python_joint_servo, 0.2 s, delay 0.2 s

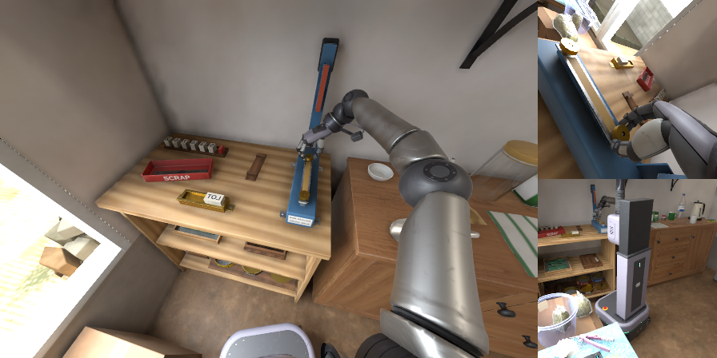R joints 112 37 60 47 -30 -83 -79, 590 -207 897, 0 0 -100, 12 99 0, 22, tips 13 22 104, 20 56 105, 5 57 105, -8 34 54. Torso joints 607. Base. Head -7 46. Camera 131 -12 1282, 69 -8 -72, -12 -99 0
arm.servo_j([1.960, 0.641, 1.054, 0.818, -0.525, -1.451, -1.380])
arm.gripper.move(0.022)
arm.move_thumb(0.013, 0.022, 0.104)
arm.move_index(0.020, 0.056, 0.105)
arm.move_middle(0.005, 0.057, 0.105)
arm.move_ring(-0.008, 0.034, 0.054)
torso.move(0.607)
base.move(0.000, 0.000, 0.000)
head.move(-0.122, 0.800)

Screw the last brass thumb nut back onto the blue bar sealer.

arm.servo_j([2.031, 0.719, 1.004, 0.990, -0.557, -1.280, -1.184])
arm.gripper.move(0.006)
arm.move_thumb(0.014, 0.038, 0.099)
arm.move_index(0.019, 0.048, 0.103)
arm.move_middle(0.004, 0.049, 0.102)
arm.move_ring(-0.008, 0.034, 0.051)
head.move(-0.124, 0.799)
